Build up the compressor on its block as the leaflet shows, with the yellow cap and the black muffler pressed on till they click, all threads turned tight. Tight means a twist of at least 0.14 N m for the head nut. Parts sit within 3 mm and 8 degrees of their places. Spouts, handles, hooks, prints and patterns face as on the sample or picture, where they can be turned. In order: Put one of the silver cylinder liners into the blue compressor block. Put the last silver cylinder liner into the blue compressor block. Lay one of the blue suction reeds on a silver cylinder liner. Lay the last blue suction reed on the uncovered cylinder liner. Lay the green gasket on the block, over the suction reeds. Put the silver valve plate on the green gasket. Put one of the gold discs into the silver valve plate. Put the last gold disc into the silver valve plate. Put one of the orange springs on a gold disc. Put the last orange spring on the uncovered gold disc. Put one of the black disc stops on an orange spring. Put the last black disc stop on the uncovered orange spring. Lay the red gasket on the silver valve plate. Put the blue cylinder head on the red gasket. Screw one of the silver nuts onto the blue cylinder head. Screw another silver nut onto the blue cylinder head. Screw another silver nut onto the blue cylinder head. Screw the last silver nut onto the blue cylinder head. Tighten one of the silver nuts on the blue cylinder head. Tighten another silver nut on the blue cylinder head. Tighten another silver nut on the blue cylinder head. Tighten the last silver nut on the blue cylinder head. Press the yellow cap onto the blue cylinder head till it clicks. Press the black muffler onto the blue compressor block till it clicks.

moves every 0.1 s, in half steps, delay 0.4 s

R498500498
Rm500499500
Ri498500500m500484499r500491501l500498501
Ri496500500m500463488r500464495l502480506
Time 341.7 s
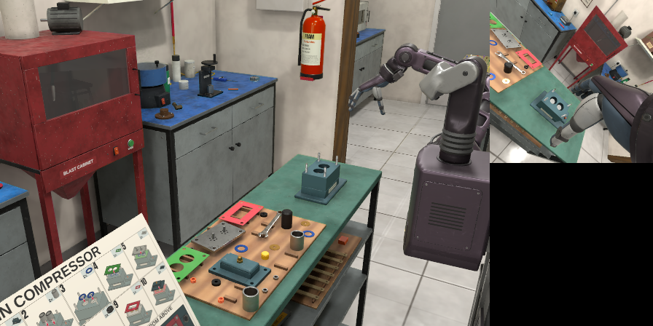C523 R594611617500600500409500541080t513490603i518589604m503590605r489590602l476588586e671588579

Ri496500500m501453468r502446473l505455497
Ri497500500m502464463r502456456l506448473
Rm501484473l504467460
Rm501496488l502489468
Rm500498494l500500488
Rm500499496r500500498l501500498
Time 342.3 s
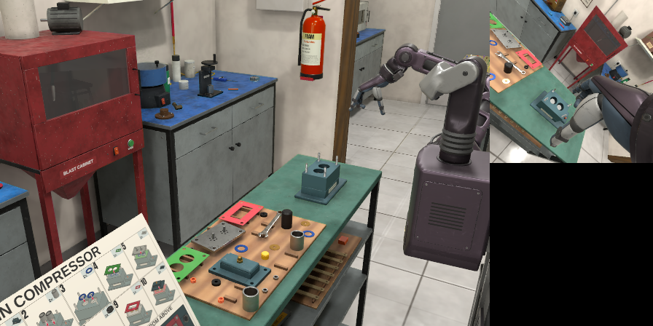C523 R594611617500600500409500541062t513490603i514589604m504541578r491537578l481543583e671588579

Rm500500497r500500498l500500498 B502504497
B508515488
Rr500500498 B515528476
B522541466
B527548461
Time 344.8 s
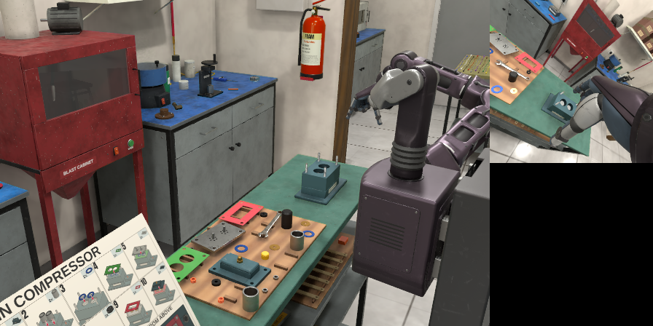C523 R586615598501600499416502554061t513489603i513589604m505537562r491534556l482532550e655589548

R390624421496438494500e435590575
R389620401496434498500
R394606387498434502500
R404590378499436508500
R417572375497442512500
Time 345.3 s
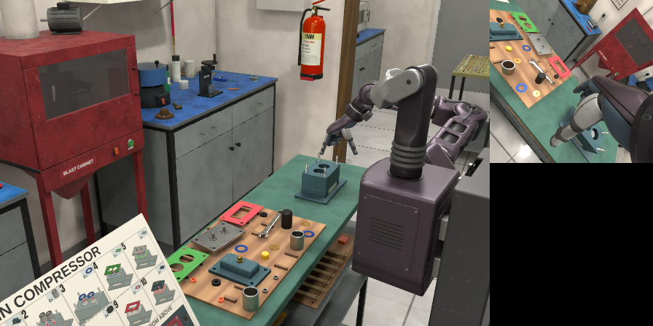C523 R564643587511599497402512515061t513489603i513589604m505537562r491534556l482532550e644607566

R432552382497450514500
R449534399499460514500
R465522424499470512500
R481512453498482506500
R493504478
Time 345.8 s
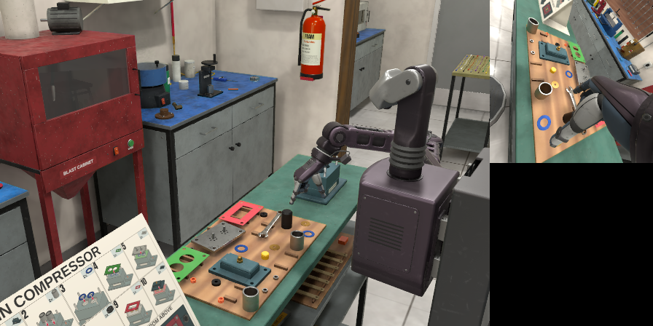C523 R541664558506600500407506464061t513489603i513589604m505537562r491534556l482532550e624631576

R498500494500498502500
hold
hold
hold
hold
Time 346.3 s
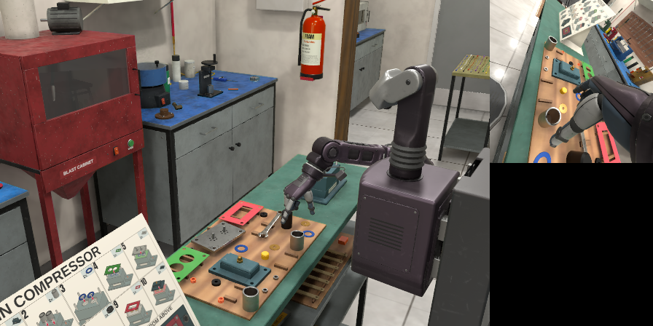C523 R536667548500600500413500450061t513489603i513589604m505537562r491534556l482532550e617638577

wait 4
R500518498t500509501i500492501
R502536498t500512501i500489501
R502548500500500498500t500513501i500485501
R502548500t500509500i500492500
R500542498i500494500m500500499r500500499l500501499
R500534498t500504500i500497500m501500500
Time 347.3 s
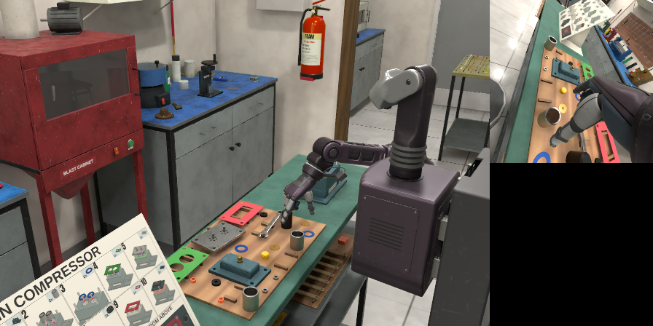C523 R536669548500600500413500450054t513494604i513584605m505537562r491534556l482532550e618638576

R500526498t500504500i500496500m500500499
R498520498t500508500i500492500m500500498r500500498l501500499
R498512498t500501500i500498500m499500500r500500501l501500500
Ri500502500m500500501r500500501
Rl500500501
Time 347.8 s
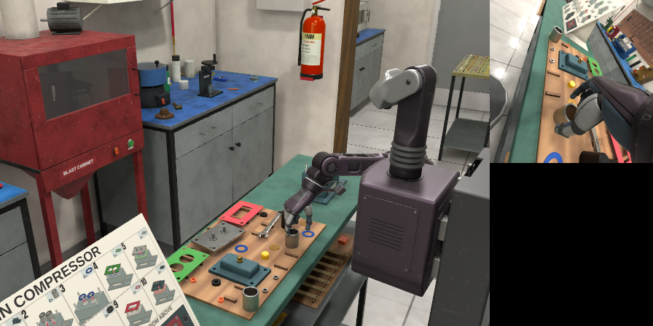C523 R537680548501600500413500450035t513506605i513572605m505537562r491534555l482533550e620641575

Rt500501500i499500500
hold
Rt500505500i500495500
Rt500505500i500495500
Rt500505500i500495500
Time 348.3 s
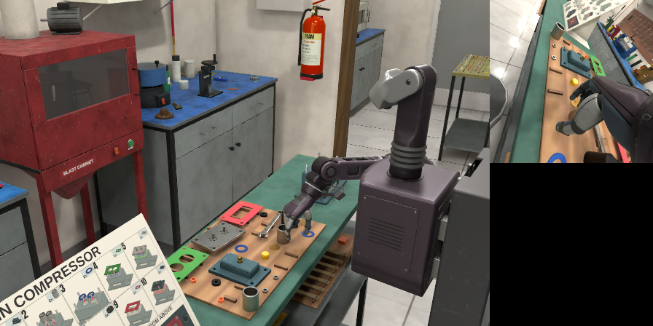C523 R536682548500600500413500450032t513508605i513570605m505537562r492534556l482533550e620642575

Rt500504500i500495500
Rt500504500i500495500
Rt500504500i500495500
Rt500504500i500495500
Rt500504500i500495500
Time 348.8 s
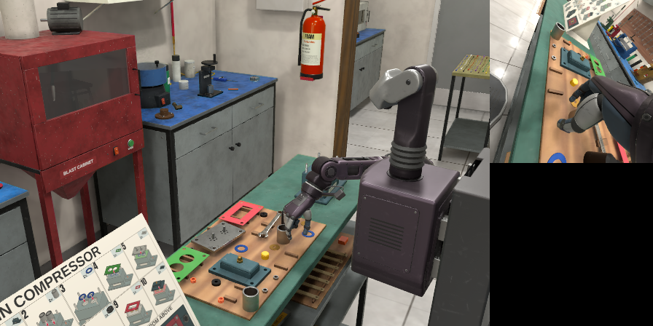C523 R536682548500600500413500450023t513514605i512563605m505537562r492534556l482533550e620642575

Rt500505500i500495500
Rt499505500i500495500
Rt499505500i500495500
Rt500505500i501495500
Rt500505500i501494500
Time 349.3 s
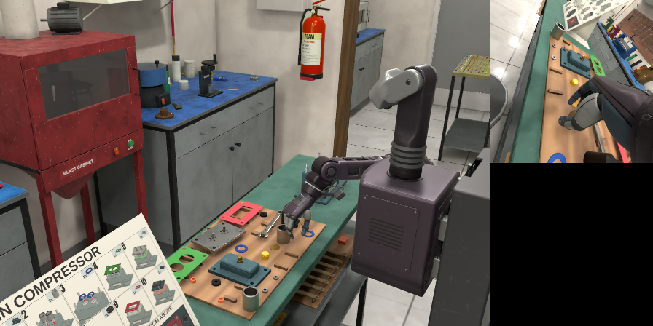C523 R536682548500600500413500450013t513520605i513556605m505537562r492534556l482533550e620642575

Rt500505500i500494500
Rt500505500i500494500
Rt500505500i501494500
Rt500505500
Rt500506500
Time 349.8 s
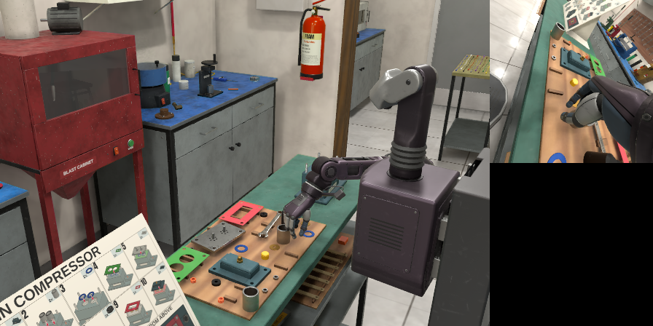C523 R536682548500600500413500450002t513528605i513548606m505537562r492534556l482533550e620642575

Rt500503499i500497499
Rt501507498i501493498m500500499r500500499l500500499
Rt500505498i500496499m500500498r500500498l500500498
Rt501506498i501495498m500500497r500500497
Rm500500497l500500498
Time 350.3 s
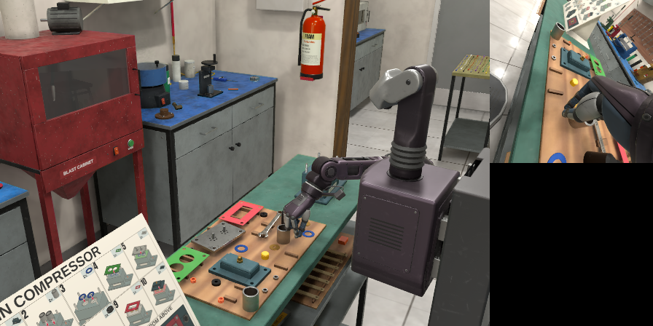C523 R536682548500600500413500450000t512533605i514542605m505537562r492534556l482533550e620642575

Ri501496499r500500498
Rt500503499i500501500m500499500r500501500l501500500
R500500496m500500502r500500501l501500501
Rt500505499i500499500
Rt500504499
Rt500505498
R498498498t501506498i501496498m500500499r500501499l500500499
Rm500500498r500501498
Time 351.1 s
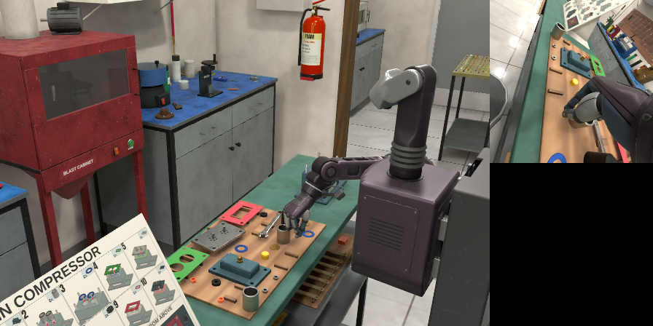C523 R536682548500600500413500450000t512532605i515541605m505537560r492534553l482533548e620642575

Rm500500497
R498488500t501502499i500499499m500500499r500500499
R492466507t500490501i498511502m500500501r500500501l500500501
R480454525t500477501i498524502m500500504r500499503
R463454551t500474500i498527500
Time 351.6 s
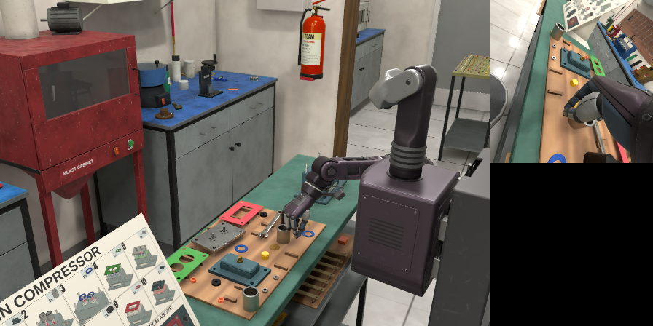C523 R536682548500600500413500450000t512534604i515543605m505537559r492535552l482533547e620642575

R456464559498500502500m500500502r500500502l500500501
R463474549t500491499m500500501r500500501l500500501
R478484530l500500501
R491492513
R496496502502500500500t501500500i500499500
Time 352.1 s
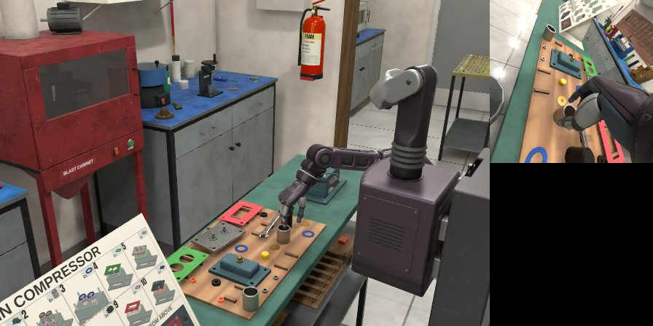C523 R530673556500600499413500450030t512510605i513569606m505537562r492534555l482533548e614641577

hold
Rt500501500
hold
hold
hold
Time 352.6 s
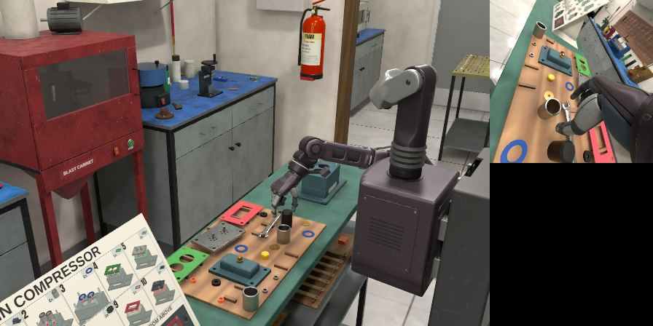C523 R527671561500600500413500450034t513507604i512571605m505537562r492534555l482533549e611642577

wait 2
R499518484
R498534472
R498542472
R499540484
R499534492
R500528496
R500516498
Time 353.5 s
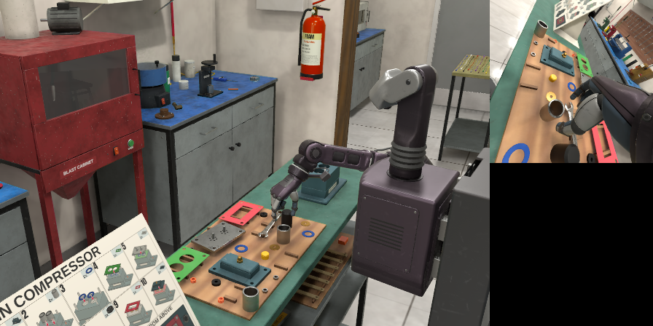C523 R527675557500600500413500450033t512508604i512571605m505537562r492534555l482533549e611644576

hold
hold
R500500498t500505500i500495500l501500501
hold
Rt500505500i500495500
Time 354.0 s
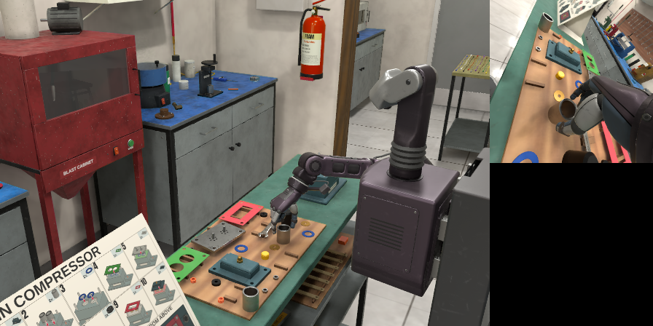C523 R527682556500600500413499450033t512508604i512571605m505537562r492534555l482533549e611646575

Rt500504500i500495500
Rt500504500i500495500
Rt500504500i500495500
Rt500501500i500498500
Rt501505499i501494499m500500499r500500499l500500499
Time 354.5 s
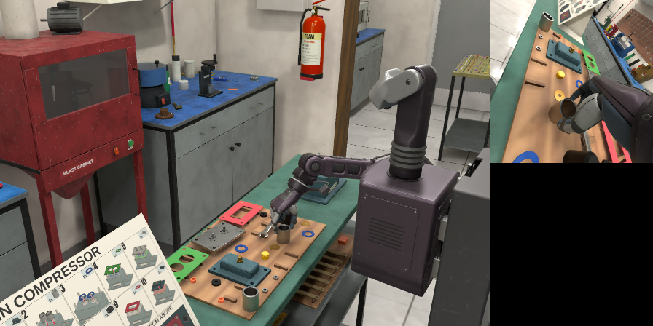C523 R527682556500600500413500450025t513513604i512565605m505537562r492534555l483533550e612646575

Rt501510498i502490498m500500497r500500497l500500498
Ri501490498
Rt501510498i501490498m500500497l500500498
Rm500500497r500500498l500500498
Rr500500498
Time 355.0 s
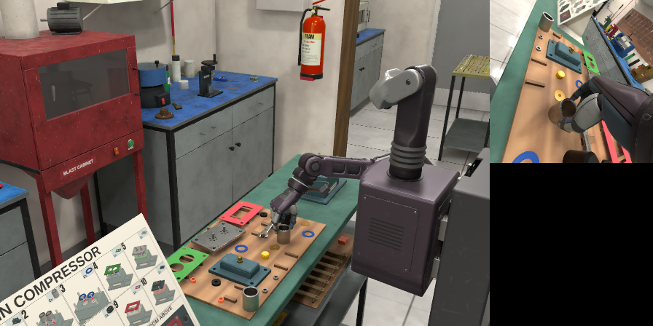C523 R527682556500600500413500450022t513515604i513562605m505537561r492534554l482533549e612646575

Rt500510499m500500497r500500498l501500498
hold
Rm500500498r500500498l500500498
R500486498m500500498r500500498
R500466500
R505446510502502500500t501510498m500501498r500501498l500501498
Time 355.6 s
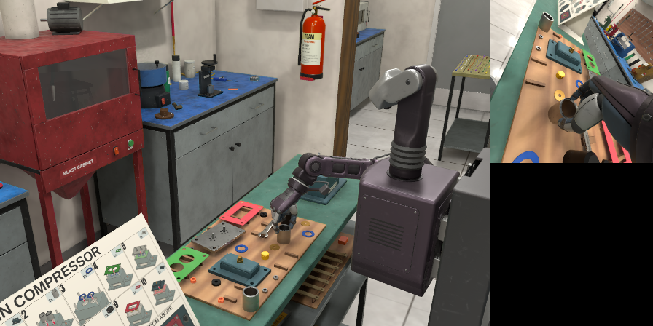C523 R527682556500600500413500450022t513515604i513562605m505537556r492533551l483533546e612646575

R512434525502508500500
R521432547500514500500
R531434566500520500500
R538444582500522500500r499501500l500501500
R542456591500526500500
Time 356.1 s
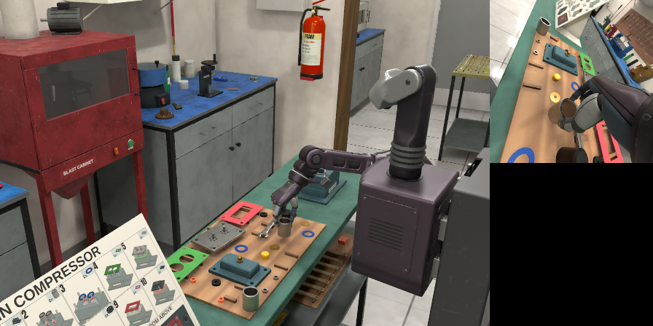C523 R528673559500600501412500452022t512515604i513562605m505538553r492534548l482534543e612642577

R543468595500528498500
R543472597500528498500
R543472597502528500500t502510499r500501499
R545472597502528500500
R545474595502526500500
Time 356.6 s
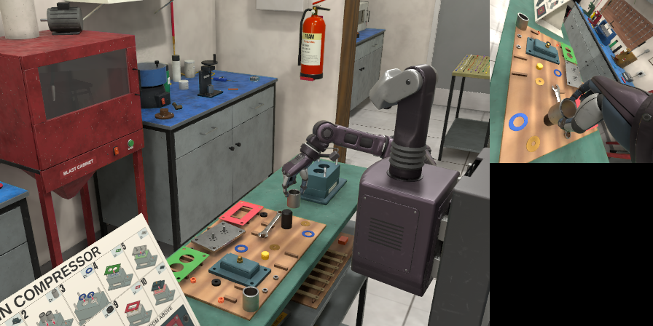C523 R538661579500600500404500471022t512515604i513562605m505538553r491535547l482535543e622632577

R543474595502526500500
R543472595502528500500
R543472595500528498500e490490505
R543476595500528498500e484488507
R543478597502528498500e477488510
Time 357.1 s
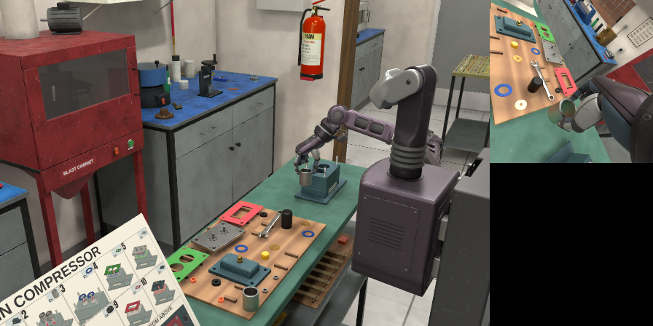C523 R549654604500600500400500494022t513515605i513562605m505538553r491536547l482535543e627626576

R540494590502526500500e477492510
R533520572502520500500e480498507
R521538551502514498500e484502505
R514536533502510498500e490508501
R507522516502506500500
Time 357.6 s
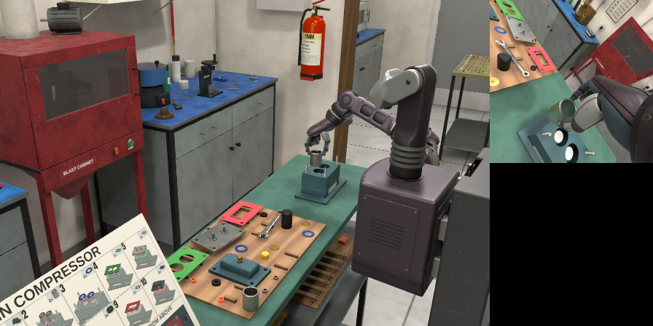C523 R560649629500600499402500518022t513515605i513562605m505538553r491536547l482535543e623624578

R502510504
hold
hold
hold
hold
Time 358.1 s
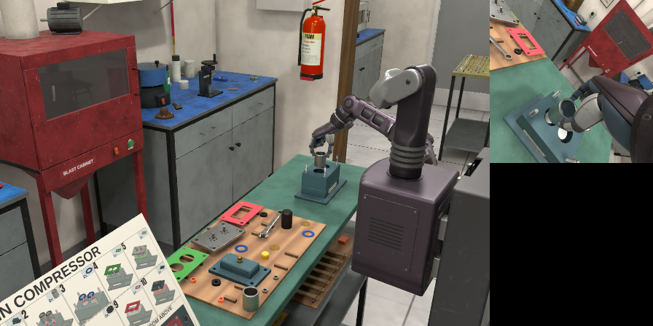C523 R564657637500600500403500525022t513515605i513562605m505538553r491536547l482535543e621625578

hold
R500496496
hold
Rt500510498
hold
hold
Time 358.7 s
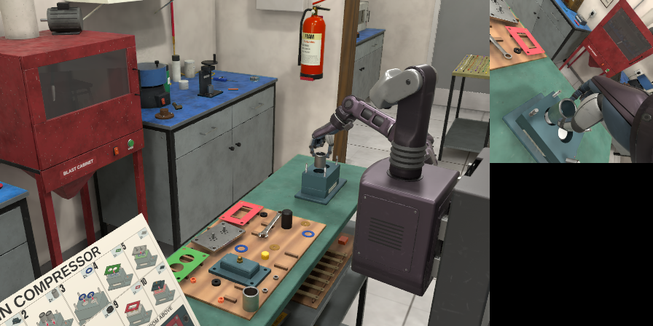C523 R564657637500600500403500525022t513515605i513562605m505538553r491536547l482535543e621625578

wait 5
R500500496
R500504498
R500508498
R500510498
R500510498
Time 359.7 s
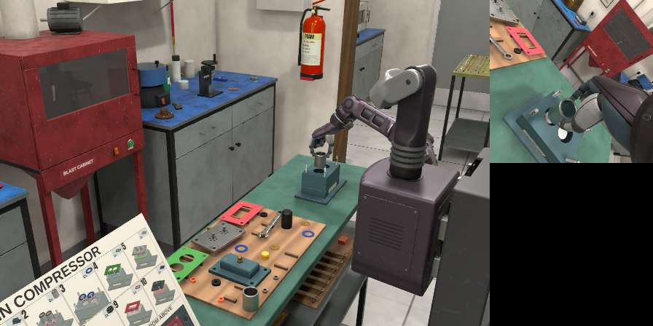C523 R564657637500600500403500525022t513515604i513562605m505538553r491536547l482535543e621625578

R500510498500502500500
R500510498
R500510498
R500510498
R500510496
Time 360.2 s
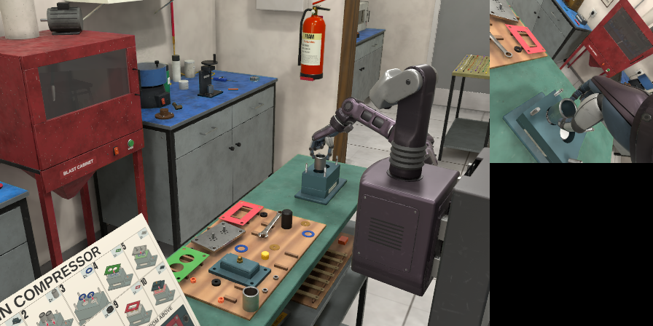C523 R564659637500600500403500525022t513515604i513562605m505538553r491536547l482535543e621626578

R500510496
R500510498
R500510498
R500510498
R500510496
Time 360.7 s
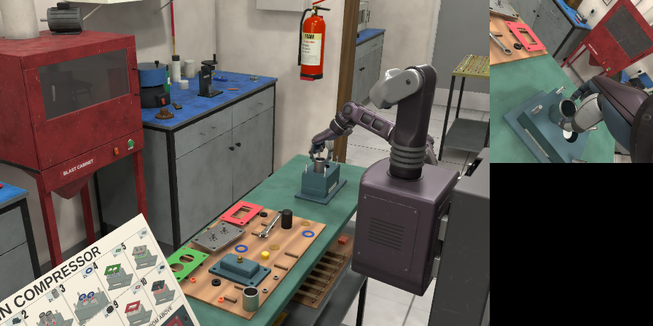C523 R564663637500600500403500526022t513515604i513562605m505538553r491536547l482535543e622626578

R500508496
R500508498
R500510498
R500510498
R500510496
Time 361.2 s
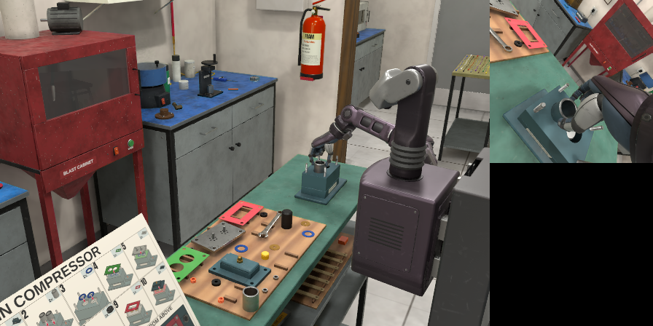C523 R564666637500600500403500526022t513515604i513562605m505538553r491536547l482535543e622627578

R500510496
R500510498
R502508498
R500498498
hold
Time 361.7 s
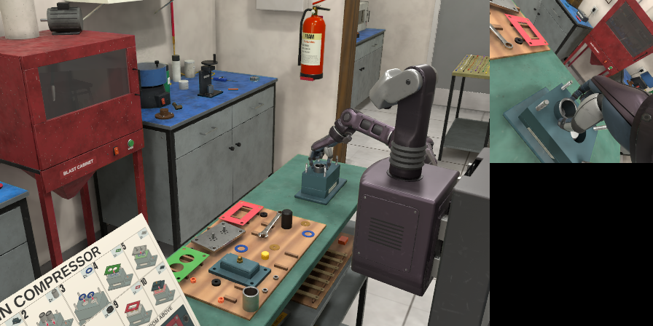C523 R564669637500600500403500526022t513515604i513562605m505538553r491536547l482535543e622628577

R500498498
hold
hold
hold
Rt501509499i500491499
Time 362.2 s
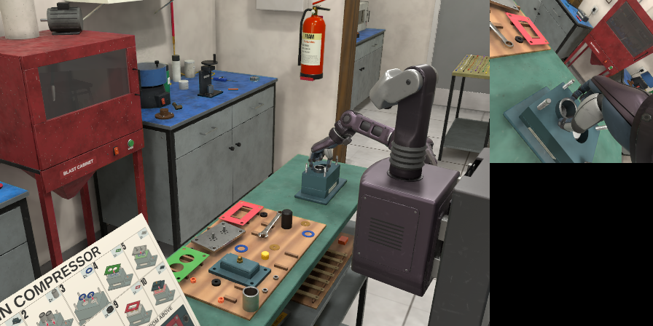C523 R564670638500600500403500526022t513515604i513562605m505538553r491536547l482535543e621629578

Rt500504500i500496500
Rt500499500i500501500
Rt500497500i501503500
Rt500496500i500504500
Rt500497500i500503500
hold
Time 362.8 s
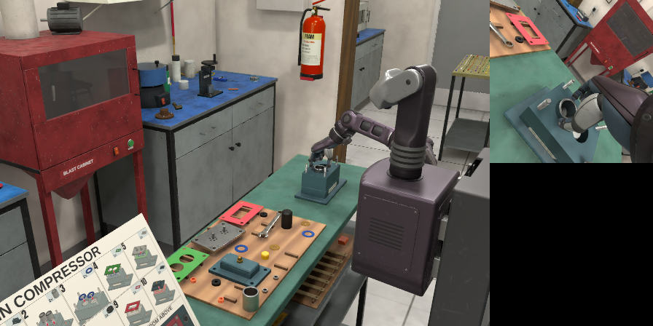C523 R564669638500600500403500526023t513515605i512563605m505538553r491536547l482535543e622629577

hold
Rm500499504r500500503l501498502
Rl500498502
Rm500500505r500499502l500499502
Ri500501500m500500505r500498503l500499504
Rm500500505r500498503
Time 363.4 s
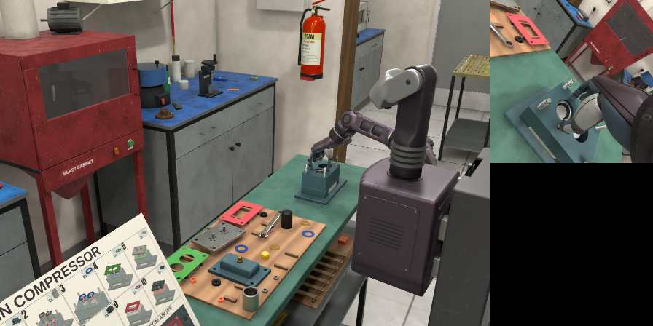C523 R564669638500600500403500526028t513511604i513567605m505538554r491536547l482535543e622629578

Rr500500502
R500492498r500500502
R498470496l501500501
R493450488t500497500i500503500r500500502l501500501
R476440472r500500502l500500502
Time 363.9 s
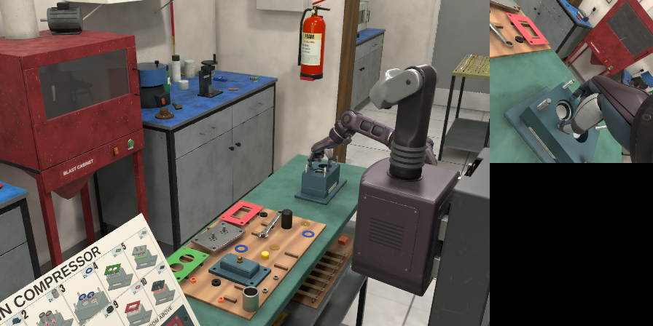C523 R564669638500600500403500526028t513511604i513567605m505537561r492534552l482533548e622629578

R457448451l500500501
R437470430
R428494419r500500501
R422506413
R422510413
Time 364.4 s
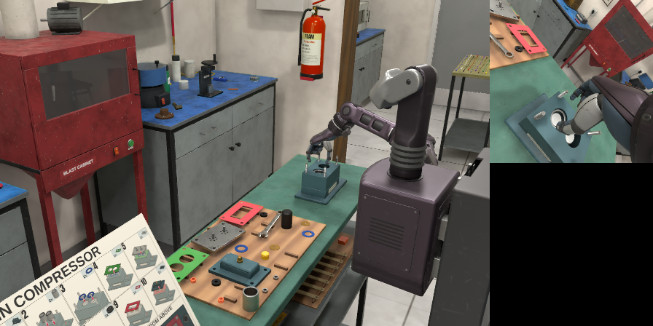C523 R559659633500600500403500526032t512509604i513570605m505537562r492534555l482533550e623626578

R420510411
R422510411
R422508411
R424508409e455516509
R426510409
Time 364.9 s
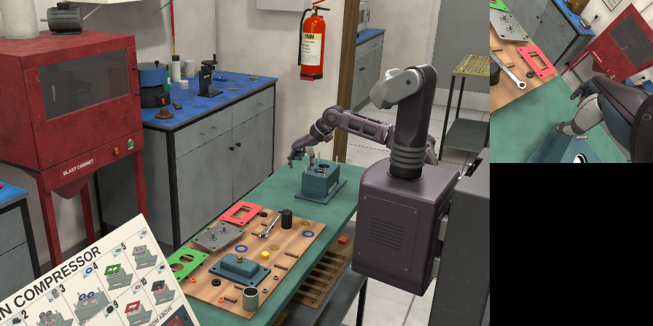C523 R541660612501600500404501526032t512508604i513570605m505537562r492534556l482533550e621628578

R431510404
R437510400
R443508398e446512504
R449508395e448496505
R457508393e446482506
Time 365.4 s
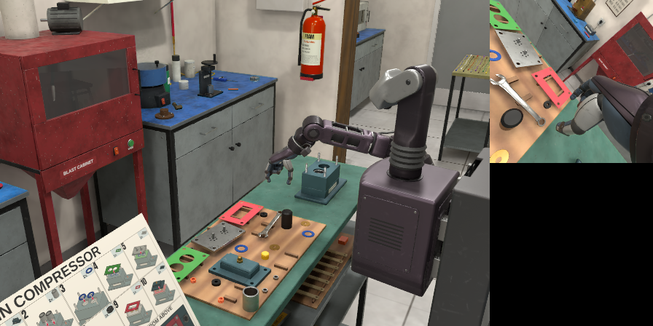C523 R522662590500600500403500526032t512508604i513570605m505537562r492534556l482533550e609633580

R462510388e440476504
R468510386e436470502
R476508385e432470499
R482508385e427466495
R488508383e419464487
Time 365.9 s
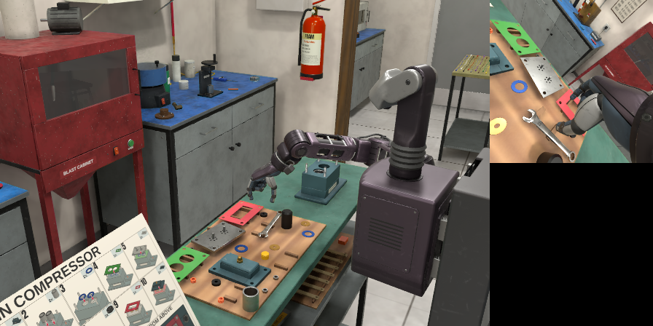C523 R510664567500600500404500526032t512508604i513570605m505537562r492534556l482533550e598633581

R492508382e410456480
R494508382e404450472
R496508382e397446459
R496508382e390446443
R494508382e389440429
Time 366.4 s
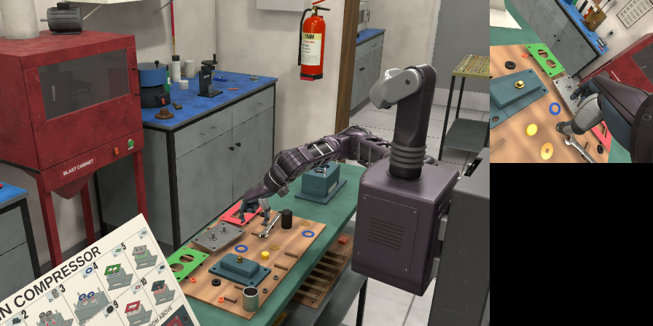C523 R505667535500600500403500526032t512508604i513570605m505537562r492534556l482533550e575623579

R494508382e390434409
R496508384e399436397
R496508388e412438388
R497506400e430446390
R497504426e454472419
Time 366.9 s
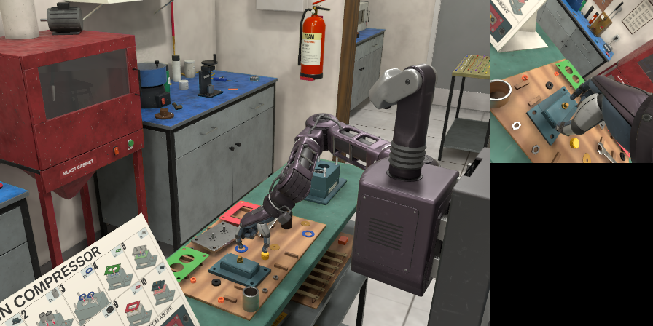C523 R504670506500600500403500526032t512508604i513570605m505537562r492534556l482533550e547608563

R499504450e473502456
R500502476
hold
hold
hold
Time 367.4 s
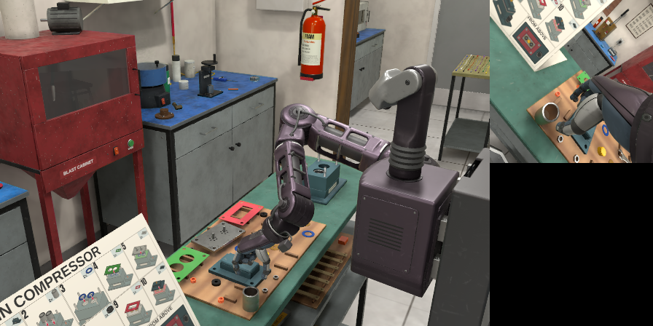C523 R503671485500600500404500526032t512508604i513570605m505537562r492534556l482533550e531599540

hold
hold
R500500500
hold
hold
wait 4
